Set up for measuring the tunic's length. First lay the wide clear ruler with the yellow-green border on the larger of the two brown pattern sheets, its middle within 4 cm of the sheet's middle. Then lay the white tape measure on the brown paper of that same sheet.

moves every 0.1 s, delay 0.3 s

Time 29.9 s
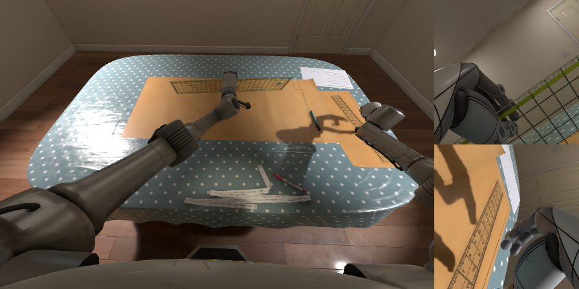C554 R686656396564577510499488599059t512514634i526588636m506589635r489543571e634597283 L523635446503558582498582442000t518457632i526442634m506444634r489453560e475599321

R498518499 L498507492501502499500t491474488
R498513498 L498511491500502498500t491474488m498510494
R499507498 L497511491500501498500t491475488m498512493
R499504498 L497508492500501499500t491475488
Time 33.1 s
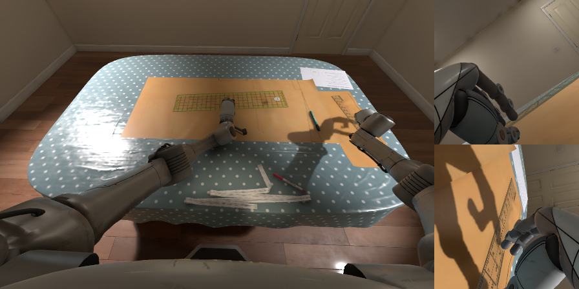C554 R686666396564576509499489599059t512513634i525589636m506589635r489543571e628603288 L523661430508561579498579439007t516464633i524441634m501440635r489454561e471613314

hold
Lt501497499
Rt500501500
Li500501500
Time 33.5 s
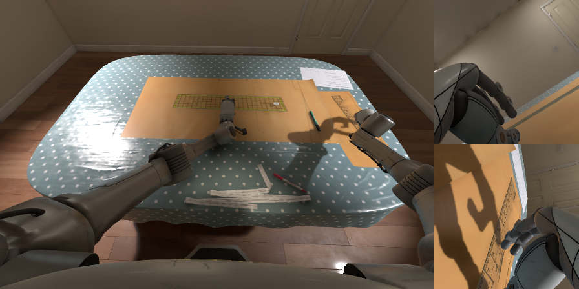C554 R686666396564576509499489599059t512513634i526588635m506589635r489543571e628603288 L523661430508561579498579439014t516467633i524437634m501435635r489454562e471613314

Lt501497500
Lt501496500
L499498498499500500500
L499499498496499501500
Ri499500500 L499499498493499501500e493500503
L500500498491499501500
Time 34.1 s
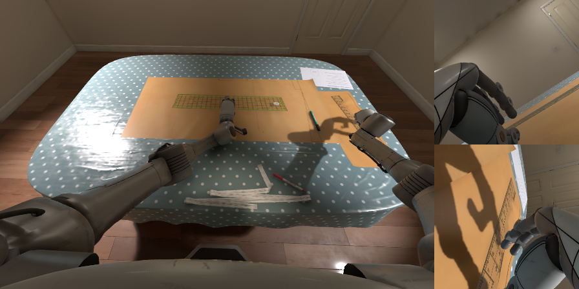C554 R686666396564576509499488599059t512513634i526588635m506589635r489543571e628603288 L523661430508561579498579439013t516465633i524438634m501435635r489454562e471613314

Rt500501500 L499501499490499502500
Rt500501500 L500500498489499502500e499499502
Ri501500500 L500500497490499502500
L500500497493500501500t500498499
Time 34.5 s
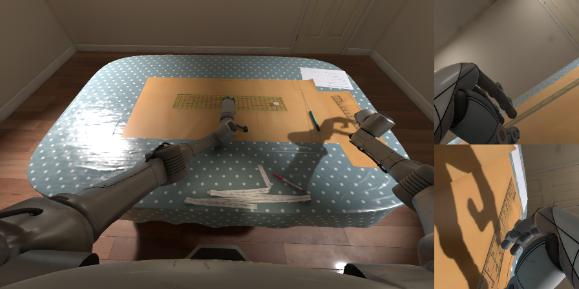C554 R686666396564576509499489599059t512513634i525588635m506589635r489543571e628603287 L523662430505570571498572430011t516464633i524438634m501435635r489454562e468613314

L499500496496500501500
L499499495t501497498
L499498494m500501500
L499498494
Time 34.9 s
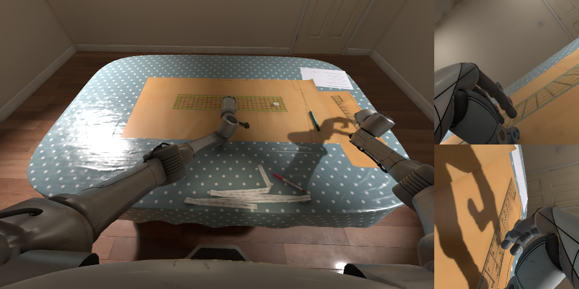C554 R686666396564576509499489599059t513514634i525588635m506589635r489543571e628603288 L523663429503578562497562422012t516464633i524437634m501435635r489454562e466614314

L499498494t500499501i501498501m506499500r500502509
L499499494t500494500i500501500m506501499r500502507
L499499494t501488498i500504499m504504498r500500502
L499499494t501489497r500500497
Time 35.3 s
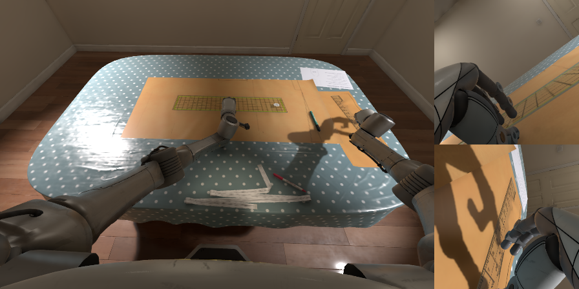C554 R686666396564576509499489599059t513514634i526588635m506589635r489543571e628603288 L523663427503579562496562422012t516464632i524437634m501435635r489454562e465616313

L500498494t500493498m500504499r500500497
L499499494t500497499i500502500m500502500r500500497
L499499494t499499500i500501500r500499497
L499499494t499500500m500501500
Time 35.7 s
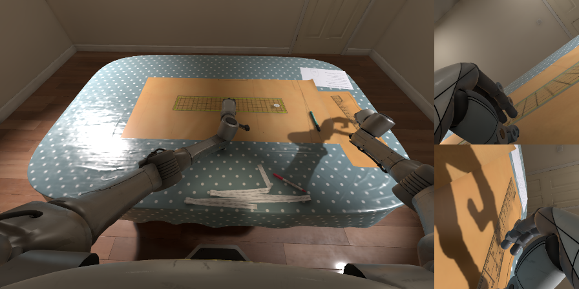C554 R686666396564576509499489599059t513514634i526588635m506589635r489543571e628603288 L522663425503578562497562422010t517462633i525437635m506435634r489456566e463618312

L500499494i500499500r500500501
L499499495t500500499m500499500r500500502
L499495493501500500500r500501503
Rt500500501 L499490491503500500500t499500500r500501503
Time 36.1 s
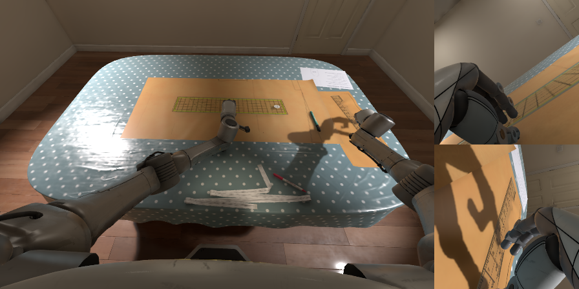C554 R686666396564576509499489599059t513514634i526588635m506589635r489543571e628603288 L522663423503579562497562422011t516464634i525437635m506436634r489455563e461620310

L499484488505500500500t500501501i500496501m500497501r500501506
L499478485507500499500
Rt500499500 L499479486507500499500i500497500
L499483489505500500500
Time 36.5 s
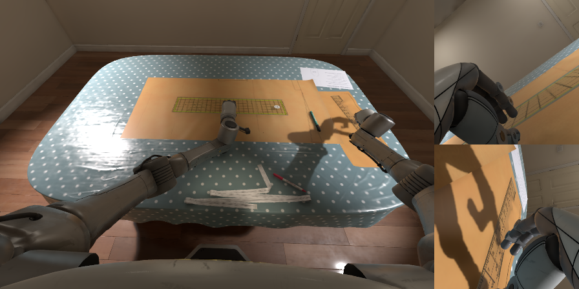C554 R686666397564576509499489599058t513514634i526588635m506589635r489543571e628603288 L522660419503576565497565424014t516466634i525436635m506435635r490456568e457623308

R499502499t500499499 L499490494503500500500
L499495498
hold
hold
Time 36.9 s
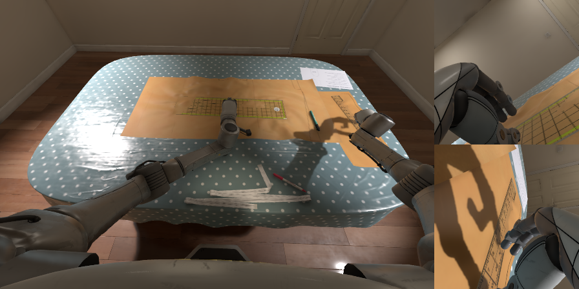C554 R686666397564576509499489599059t513514634i526588635m506589635r489543571e628603288 L522653415503571570497570429017t516466635i525433635m506433635r489456571e453625306

hold
hold
hold
hold
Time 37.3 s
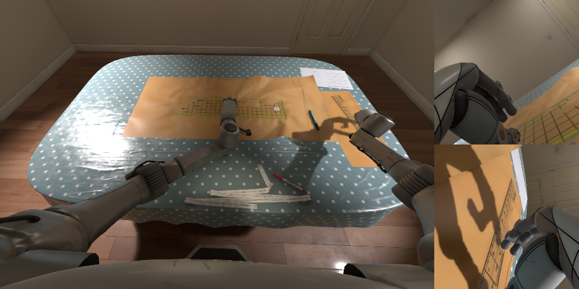C554 R686666397564576510499488599059t512513634i526588635m506589635r489543571e628603288 L522652415503571571497571429017t516466635i525433635m506433635r489456571e452626306

Rt500500501
hold
hold
hold
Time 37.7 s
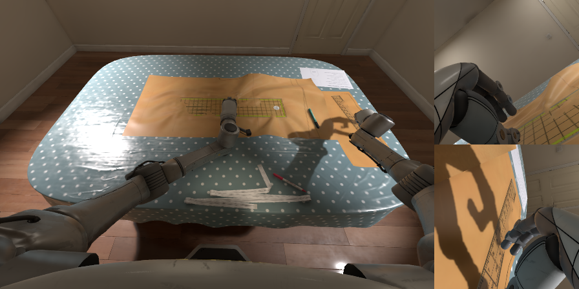C554 R686666397564576510499488599059t512513634i526588635m506589635r489543571e628603288 L522652415503571571497571429018t516466635i525433635m506433635r489456571e452626306

hold
hold
hold
hold
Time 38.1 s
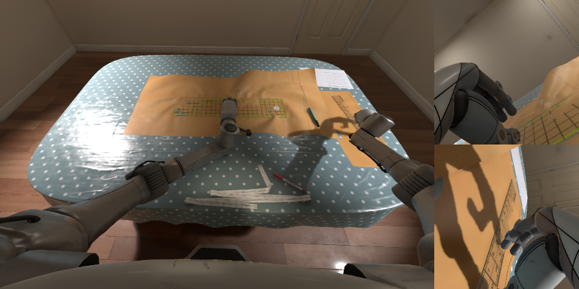C554 R686666397564576509499489599059t512513634i526588635m506589635r489543571e628603288 L522652415503571571497571429018t516466635i525433635m506433635r489456571e452626306

hold
hold
hold
hold
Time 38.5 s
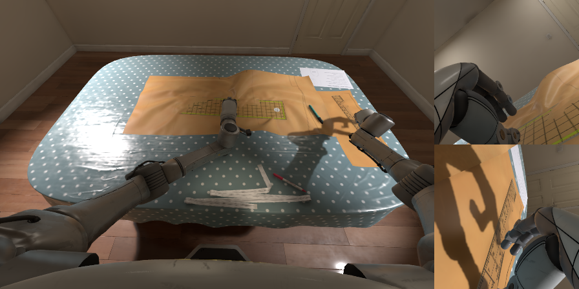C554 R686666397564576509499489599059t512513634i526588635m506589635r489543571e628603288 L522652415503571571497571429018t516466635i525433635m506433635r489456571e452626306

Rt500500499
hold
Rt500501499
Rt500501500
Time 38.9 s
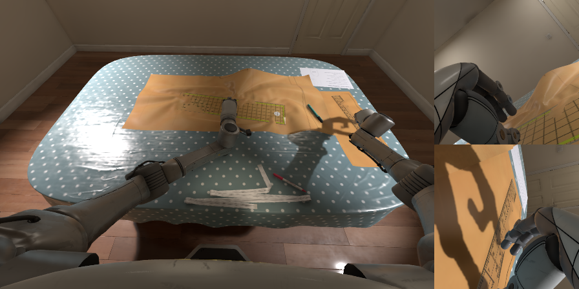C554 R686666397564576509499489599059t512513634i526588635m506589635r489543571e628603288 L522652415503571571497571429018t516466635i525433635m506433635r489456571e452626306

hold
Ri500499500
hold
Rt500501501
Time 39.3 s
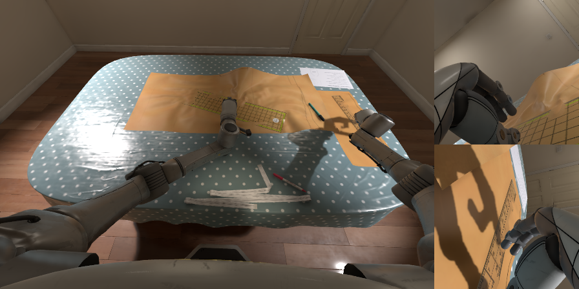C554 R686666397564576510499488599060t512513633i526589635m506589635r489543571e628603288 L522652415503571571497571429018t516466635i525433635m506433635r489456571e452626306

hold
hold
hold
hold
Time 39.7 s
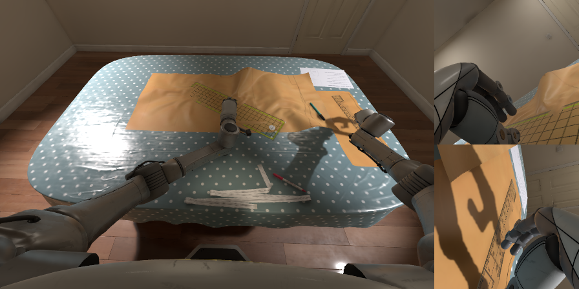C554 R686666397564576509499489599059t512513634i525588635m506589635r489543571e628603288 L522652415503571571497571429018t516466635i525433635m506433635r489456571e452626306

hold
hold
hold
hold
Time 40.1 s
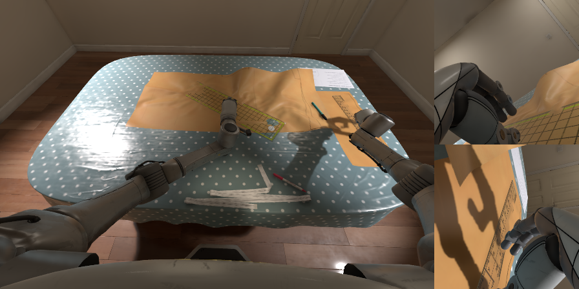C554 R686666397564576509499489599058t513514634i525588635m506589635r489543571e628603288 L522652415503571571497571429018t516466635i525433635m506433635r489456571e452626306

hold
Ri500501500
hold
hold
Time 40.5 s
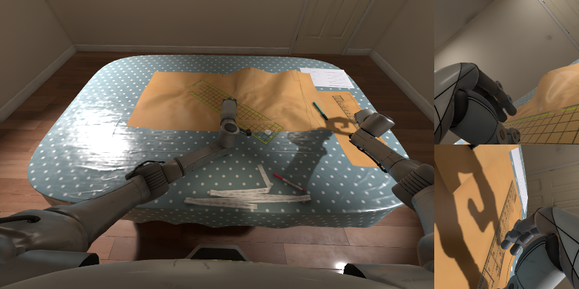C554 R686666397564576509499489599058t512514634i525588635m506589635r489543571e628603288 L522652415503571571497571429018t516466635i525433635m506433635r489456571e452626306

hold
Rt500500499
hold
hold
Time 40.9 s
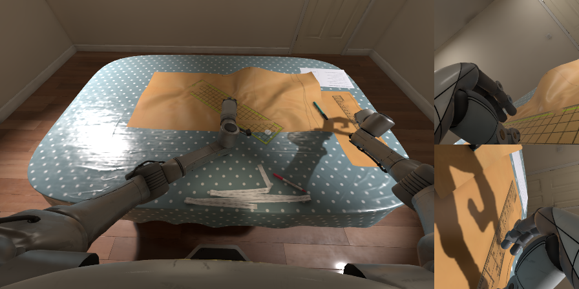C554 R686666397564576509499489599059t512514634i525589635m506589635r489543571e628603288 L522652415503571571497571429018t516466635i525433635m506433635r489456571e452626306

Ri500499500
hold
Rt500500501
Ri501499500
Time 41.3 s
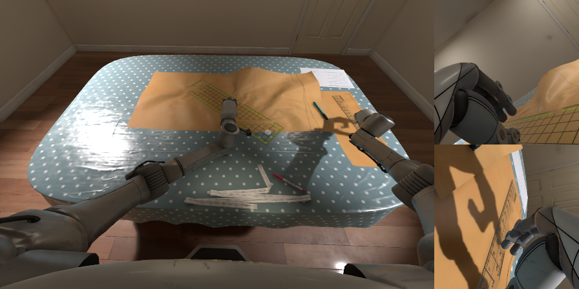C554 R686666397564576509499489599059t513513633i525589635m506589635r489543571e628603288 L522652415503571571497571429018t516466635i525433635m506433635r489456571e452626306

hold
L499500498499500501500t500503500i500496500m500496500
L498500497497501501500t499507500i500493500m500493500
L496499495494502501500t498510500i500490500m500490500
L494500493490504502500t498511499i500489500m500489500
L492500490487505503500t498511499i500489500m500489500
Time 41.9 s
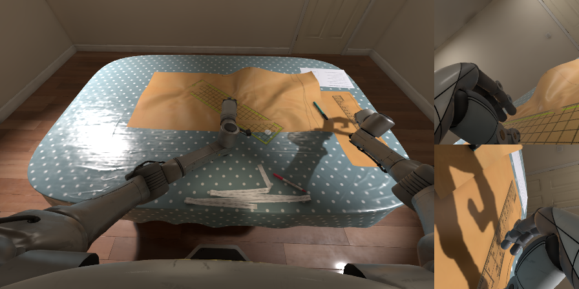C554 R686666397564576509499489599059t512513634i526588635m506589635r489543571e628603288 L522652415503572569496569428023t515469635i525429635m507429635r489456571e451626306

L491500489485506504500t498511500i500489500m500489500e485498503
L490500488483506504500t498510500i500490500m500490500e483494507
Ri500501500 L491500488482507504500e484492510
L491500488482507504500e485490512
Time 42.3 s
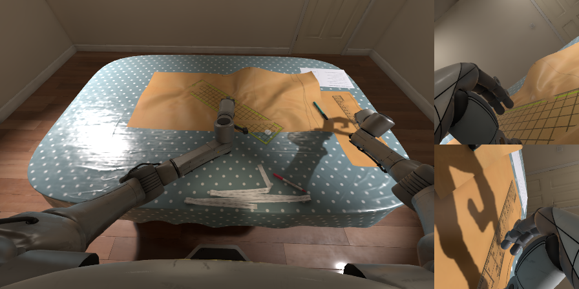C554 R686666397564576509499488599059t512513634i526588635m506589635r489543571e628603288 L519653411504583555488555417050t513482634i525416635m507416635r489456571e446627305

Rt500501500 L491501488482507504500e487487513
L490501487482507504500e488485514
L491501488482507504500e490484515
L490501488482506504500e493483516
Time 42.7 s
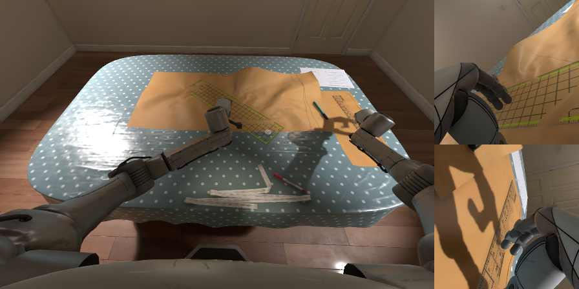C554 R686665397564576509499489599059t512513634i526589635m506589635r489543571e628603288 L515654405503595531476531408063t512489634i525409635m507409635r489456571e439623309

L491501488482506504500
L491501489483506504500
L493501491485505503500
Ri500499500 L494500493488504502500
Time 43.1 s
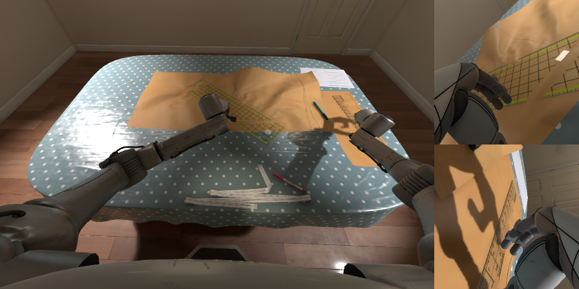C554 R686666397564576509499489599059t512513634i526589635m506589635r489543571e628603288 L511656399500600509467509406064t512489634i525409635m507409635r489456571e435619313

L495499496492503502500
L497500497
hold
L499499499499500500500
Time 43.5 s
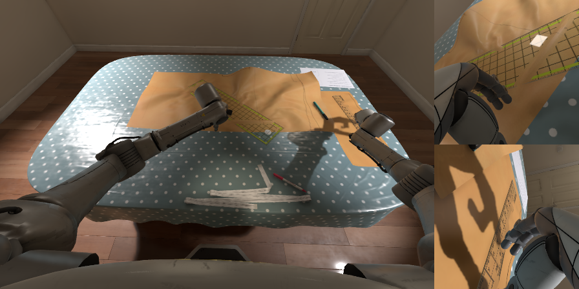C554 R686666397564576509499489599059t512513634i526589635m506589635r489543571e628603288 L508656395495599490460489409064t512489634i525409635m507409635r489456571e434613318

L499499500
Ri500499501
hold
hold
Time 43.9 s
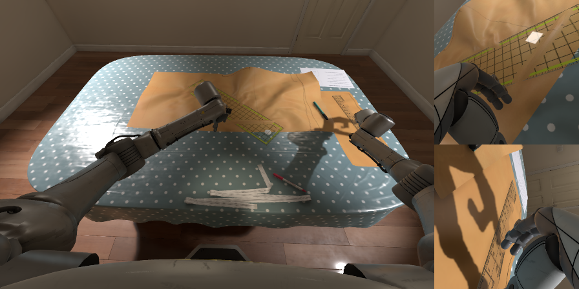C554 R686666397564576509499489599059t512513634i526588635m506589635r489543571e628603288 L508656394494599487459486410064t512489634i525409635m507409635r489456571e434612318

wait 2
Ri500500499 L500503499
Rt500502500 L500508499
L500513500
L499516500
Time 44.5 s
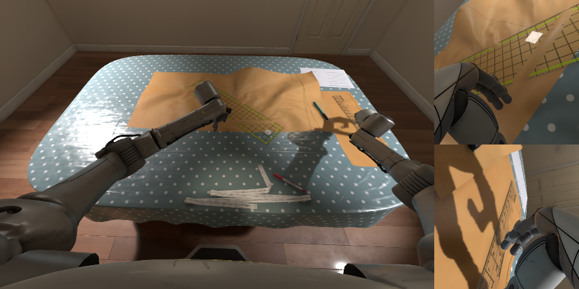C554 R686666397564576510499488599059t512513634i525588636m506589635r489543571e628603288 L508656394494599487459486410064t512489634i525409635m507409635r489456571e435612319

L499515499
L499511498
L499506497
L498503496
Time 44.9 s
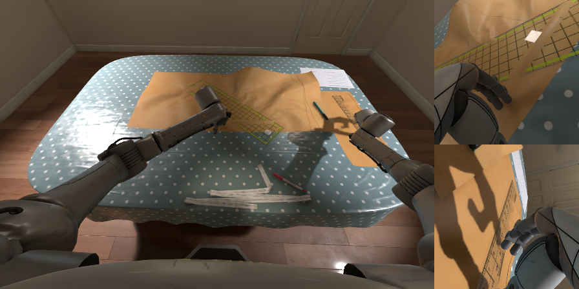C554 R686666397564576509499489599058t513514634i525588635m506589635r489543571e628603288 L508662394494599487459486410064t512489634i525409635m507409635r489456571e436614317

L497501494
L496501491
Rt500501501 L495501489
L494501488
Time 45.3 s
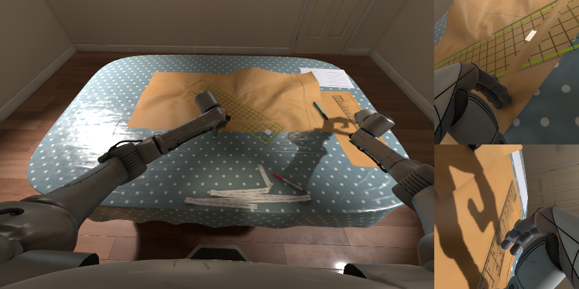C554 R686666397564576509499489599058t513514634i525588635m506589635r489543571e628603288 L507665393494599487459486410064t512489634i525409635m507408635r489456571e435615316

L493501487m501503500
Rt500499500 L494501487
Rt500500499 L494501487m500504500
L494501488
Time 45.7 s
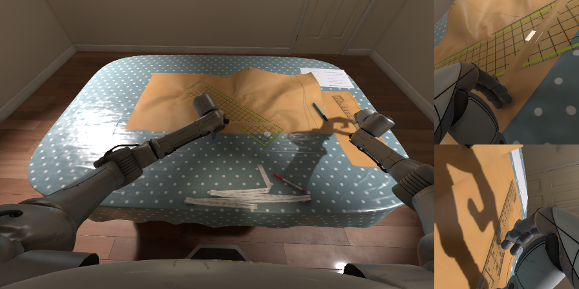C554 R686666397564576509499489599058t513514635i525588635m506589635r489543571e628603288 L506665389495599488459487410065t512489634i525409635m507407635r489456571e432617314

L494501488
L494501488m500503500
L494501487
Rt500500501 L494501487m500503500e491502496
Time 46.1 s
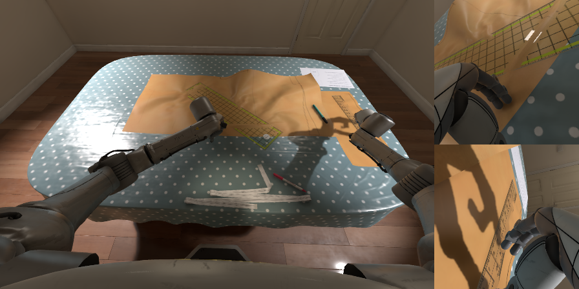C554 R686666397564576509499489599058t513514634i525588635m506589635r489543571e628603288 L503665384495599488459487410064t512489634i525409635m507408635r489456571e428620311

Ri501500500 L494501488
Rt500499501 L494501489
L495501490i501500501
L496501493
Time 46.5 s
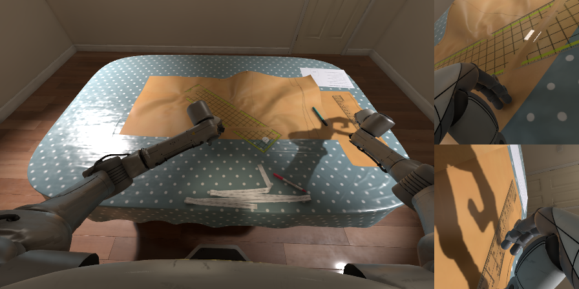C554 R686665397564576509499489599058t513514634i525588635m506589635r489543571e628603288 L501665380495599488459487410064t512489634i525409635m507409635r489456571e425621308

Ri500501500
Rt500499500 Li500502500m500499500
Lm500498500
Li500503500
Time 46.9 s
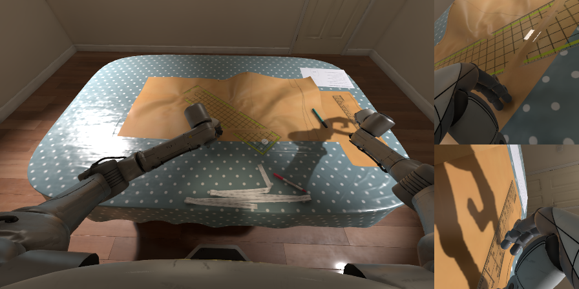C554 R686665397564576509499489599059t512513634i526588635m506589635r489543571e628603288 L500664377495599488459487410064t512489634i526407636m507411635r489456571e422622306

hold
L499500498i500504500
L499498498t500498500i500502500m500502500
Rt500500499 L499493499t501495500i500504500m500505500
Ri500499500 L501486500500500500500t501492500i500506500m500509500
L504481499502500499500t502490500i500509500m500511500
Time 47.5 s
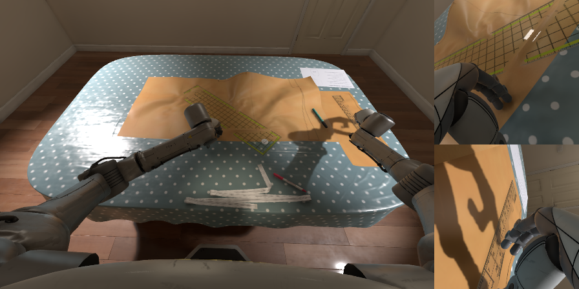C554 R686665397564576509499489599059t512513634i526589635m506589635r489543571e628602288 L500664376495599487459486410063t512489634i526409636m507410635r489456571e422622306

L507480497504501498500t502489500i500510500m500511500
L515483494507502496500i500511500m500505500
Rt500501501 L522488491511502494500t500498500i500506500m500504500
Ri500499501 L528494489514502493500t500498500i500504500
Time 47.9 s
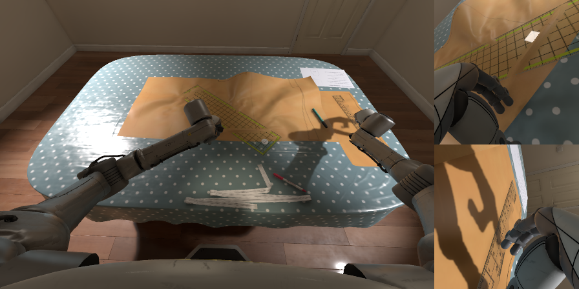C554 R686665397564576509499488599060t512513633i526589635m506589635r489543571e628603288 L501658376496599489459489409046t514480634i526416636m507420635r489456571e422621307

L531497487515503492500t500495499i499504499m500505499
L533499487516504492500t500501500i500501500m500501500
L533499487516504491500t500499500i500501500
L534499487517503491500i500499500m500498500e513518478
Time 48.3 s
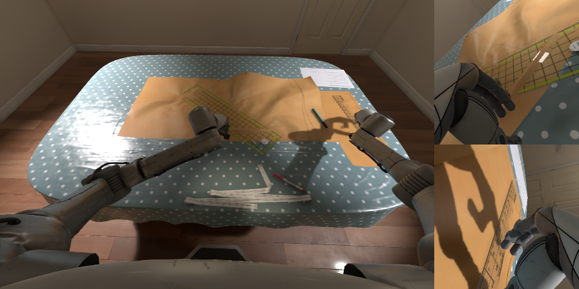C554 R686665397564576509499488599059t512513634i525588636m506589635r489543571e628603288 L513654372506599509456511411032t515474634i526425636m507426635r489456571e425627301

L533499487517503491500e515517477
Ri500500499 L533500488516504491500m500499500
L534501487515504491500
L533503487513503493500
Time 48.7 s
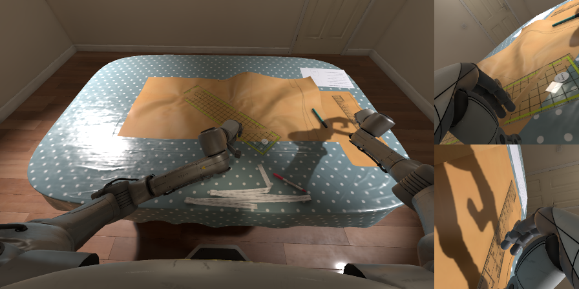C554 R686665397564576510499488599059t512513634i525588636m506589635r489543571e628603288 L526653369517594529455534417032t515473634i526426635m507426635r489456571e429633295

L532505488510502495500
L529507491506501496500
L525507493503501498500e521504493
L517506494e514501498
